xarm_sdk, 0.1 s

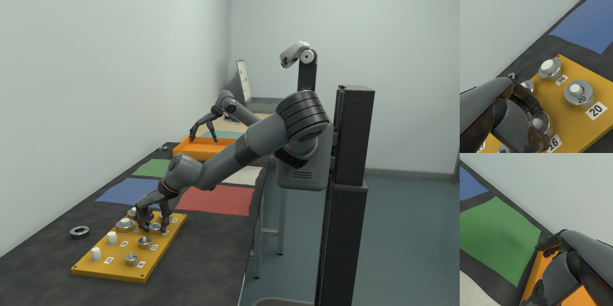R 503 -348 127, 0 0 -100, 100 0 0, 96, tips 17 -13 122, 29 106 123, 6 107 125, -18 107 121. L 467 359 35, 0 0 -100, -100 7 0, 31, tips 17 -19 123, 25 -67 125, 6 -65 124, -14 -42 57. Base. Camera 91 1200 523, 17 -94 -28, -98 -18 2
right.set_servo_cartesian([503.1, -348.1, 126.7, -180.0, 0.0, 90.0])
right.set_gripper_position(850)
right.move_thumb(16.9, -12.7, 121.9)
right.move_index(29.1, 106.0, 123.5)
right.move_middle(5.6, 107.0, 124.6)
right.move_ring(-18.0, 106.8, 121.1)
left.set_servo_cartesian([467.0, 359.4, 35.5, -179.9, 0.1, -94.3])
left.set_gripper_position(274)
left.move_thumb(16.7, -18.8, 123.4)
left.move_index(25.4, -67.3, 124.6)
left.move_middle(5.6, -65.2, 124.5)
left.move_ring(-13.5, -42.5, 56.6)
base.move(0.0, 0.0, 0.0)

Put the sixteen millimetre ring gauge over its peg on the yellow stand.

right.set_servo_cartesian([503.1, -348.3, 126.7, -180.0, 0.0, 90.0])
left.set_servo_cartesian([467.1, 359.4, 35.3, -179.9, 0.1, -94.3])
left.set_gripper_position(146)
left.move_thumb(17.1, -30.8, 121.4)
left.move_index(24.9, -60.8, 123.1)
left.move_middle(5.6, -59.7, 122.5)
left.move_ring(-13.4, -42.2, 56.4)
